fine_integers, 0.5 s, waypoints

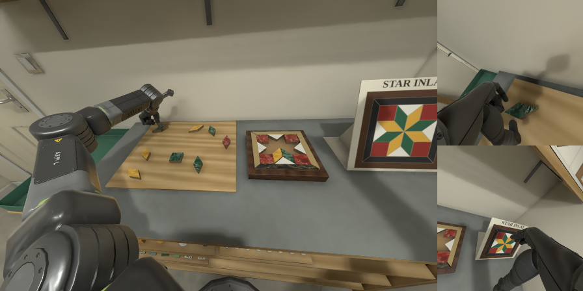R 599 -116 1229, 0 0 -100, 100 0 0, 96, tips 15 -12 123, 21 106 124, 4 106 125, -13 107 122, -28 104 102. L 448 725 881, 0 0 -100, -4 -100 0, 26, tips 16 -18 106, 16 -76 107, 6 -44 74, -10 -40 66, -21 -39 60. Base. Head 36 35. Camera 134 54 1292, 58 48 -66, 58 -81 -8
59928,-11579,122873,-22196,-22206,72,9600,1494,-1205,12306,2111,10565,12424,395,10633,12532,-1255,10668,12163,-2815,10436,10223,44834,72476,88078,31405,-634,-57,2629,1631,-1824,10609,1620,-7551,10749,646,-4357,7374,-998,-4044,6608,-2100,-3900,5982,0,0,0,6272,6098

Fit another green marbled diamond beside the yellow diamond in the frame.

59984,-11581,122843,-22192,-22202,81,9600,1492,-1200,12307,2113,10562,12425,393,10631,12533,-1256,10666,12164,-2816,10434,10224,46045,72346,85454,31405,-638,-69,2606,1624,-1814,10607,1601,-7562,10751,648,-4359,7324,-1001,-4043,6605,-2072,-3903,5997,-1,5,4,6272,6098
